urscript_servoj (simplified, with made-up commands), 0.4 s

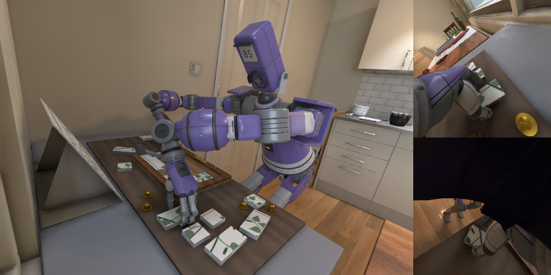R joints 108 67 -69 89 119 -101 -98, 448 -315 44, 0 0 -100, -56 83 0, 56, tips 15 11 124, 24 82 125, 6 83 125, -10 40 66. L joints 132 18 -109 62 79 -106 139, 630 202 24, 0 0 -100, 14 -99 0, 56, tips 15 -11 124, 24 -82 126, 6 -82 125, -10 -40 66. Torso joints 257. Base. Camera 838 597 383, -54 -79 -30, -84 54 11
right: servoj([1.8900, 1.1619, -1.2033, 1.5547, 2.0831, -1.7678, -1.7151])
right: rq_move(107)
right: set_thumb([0.015, 0.011, 0.124])
right: set_index([0.024, 0.082, 0.125])
right: set_middle([0.006, 0.083, 0.125])
right: set_ring([-0.010, 0.040, 0.066])
left: servoj([2.2956, 0.3165, -1.8956, 1.0825, 1.3706, -1.8467, 2.4322])
left: rq_move(106)
left: set_thumb([0.015, -0.011, 0.124])
left: set_index([0.024, -0.082, 0.126])
left: set_middle([0.006, -0.082, 0.125])
left: set_ring([-0.010, -0.040, 0.066])
set_torso([0.257])
set_base([0.000, 0.000, 0.0000])

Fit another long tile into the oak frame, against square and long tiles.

right: rq_move(106)
right: set_ring([-0.010, 0.040, 0.065])
left: servoj([2.2977, 0.3122, -1.8934, 1.0753, 1.3713, -1.8496, 2.4276])
left: rq_move(154)
left: set_thumb([0.015, -0.022, 0.124])
left: set_index([0.024, -0.072, 0.126])
left: set_middle([0.006, -0.072, 0.125])
left: set_ring([-0.010, -0.040, 0.067])
